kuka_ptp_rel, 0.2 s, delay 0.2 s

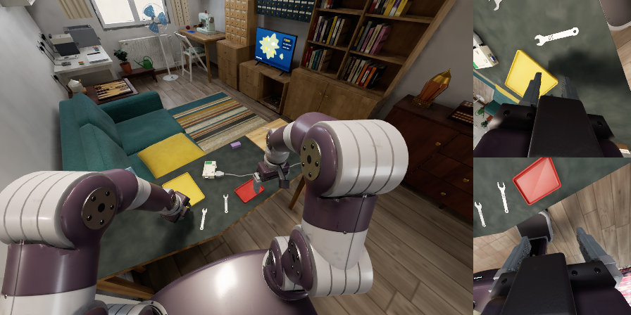R joints 17 -10 25 119 0 47 -17, 316 -267 182, 0 0 -100, 0 -100 0, 94. L joints -21 1 41 114 -3 6 -112, 386 64 73, 30 -11 -95, -64 71 -28, 42. Torso joints 602. Base. Camera 17 -28 718, 65 -24 -73, -34 -94 0

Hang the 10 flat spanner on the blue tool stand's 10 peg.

R: PTP_REL {A1 0.02, A2 -0.06, A3 -0.09, A4 -0.02, A5 0.01, A6 0.17, A7 -0.03}
L: PTP_REL {A1 -2.96, A2 4.24, A3 -1.05, A4 -4.27, A5 1.57, A6 7.02, A7 -18.86}
SET_torso({t1 -0.8})
